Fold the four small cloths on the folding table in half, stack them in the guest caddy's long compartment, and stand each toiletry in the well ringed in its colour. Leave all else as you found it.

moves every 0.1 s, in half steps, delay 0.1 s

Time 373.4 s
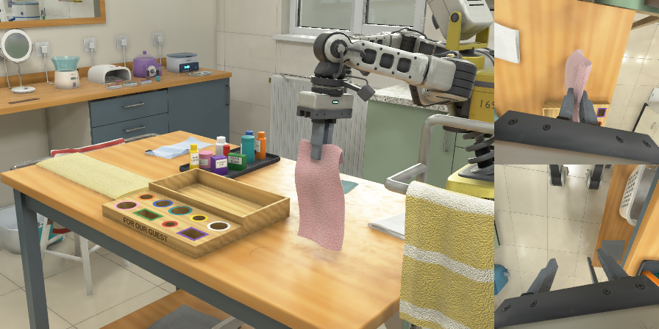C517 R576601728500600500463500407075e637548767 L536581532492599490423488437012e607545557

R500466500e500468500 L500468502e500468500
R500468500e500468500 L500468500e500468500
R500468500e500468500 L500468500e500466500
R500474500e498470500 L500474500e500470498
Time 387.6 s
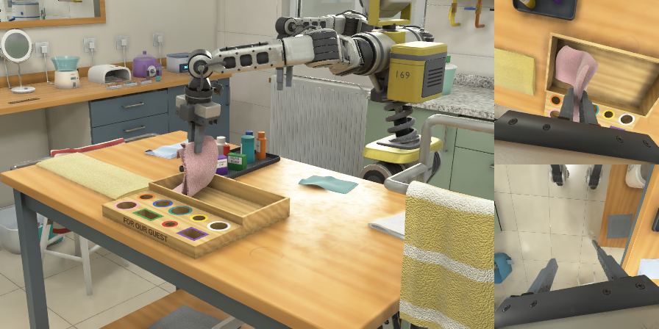C517 R533590774500600499458499409075e595536810 L468599597490599508573513433011e544535604

L545552464511500512500
L545552464511500512500
L547552466509500512500
L545550466509500510500
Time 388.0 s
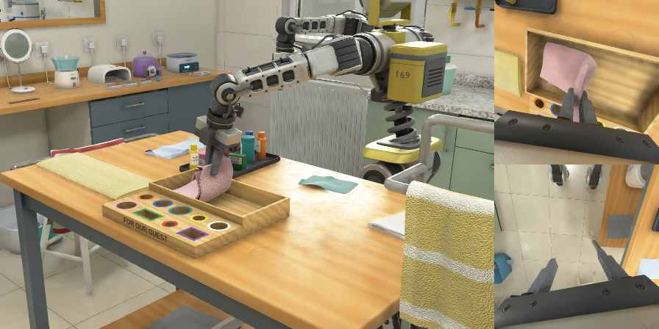C517 R533590774500600499458499409075e595536810 L479611589481597517572525435011e556539600

L542546469509500510500
L538540470508502508500
L534532471508500506500
L527524477505500505500
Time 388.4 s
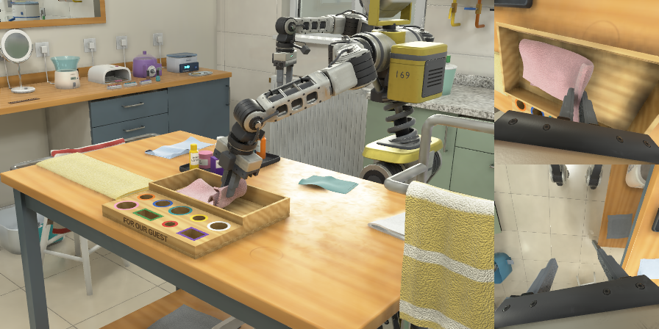C517 R533590774500600499458499409075e595536810 L488621582474594523569535437010e564547599

L521516485503500505500
L512508491
hold
hold
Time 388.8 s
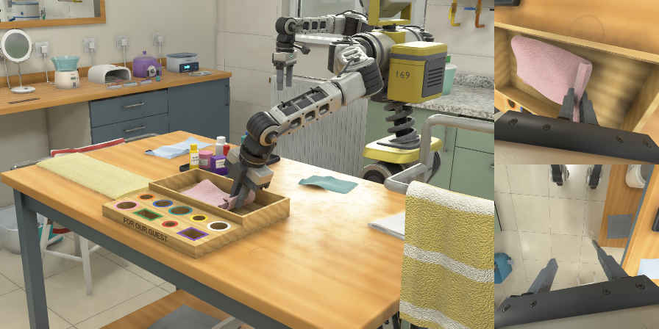C517 R533590774500600499458499409075e595536810 L493625579470592526568539438011e568551599

hold
L503504497492500492514
L507506494486500483539
L510504491482500478500
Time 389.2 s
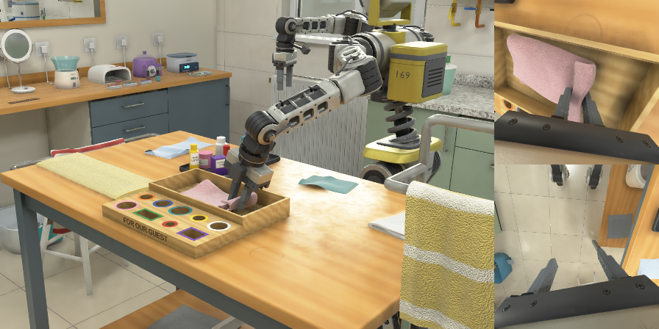C517 R533590774500600500458499409075e595536810 L493626578475594522569534436037e567550599

L514500488480500476523
L515498486478500479500
L515498486480500478507
L510496491483500481500
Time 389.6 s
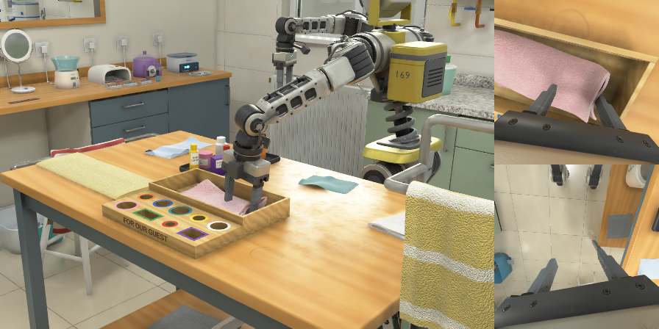C517 R533590774500600500458499409075e595536810 L496626575491599507573511433080e562543599

L505498495488500486500
L503500497494500493500
hold
hold
